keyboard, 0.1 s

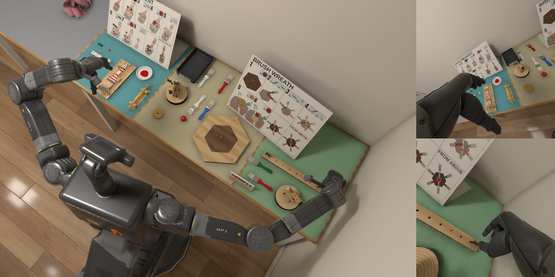R 486 1330 332, -1 100 0, 57 0 82, 4, tips 15 33 124, 15 61 125, 6 44 74, -10 40 66, -22 39 60. L -408 1048 667, 0 100 0, -37 0 -93, 96, tips 15 12 123, 21 -106 124, 4 -106 125, -13 -107 122, -28 -104 102. Base. Camera 1419, 0 93 38, 100 0 0

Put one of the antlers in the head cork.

R> f10 x1
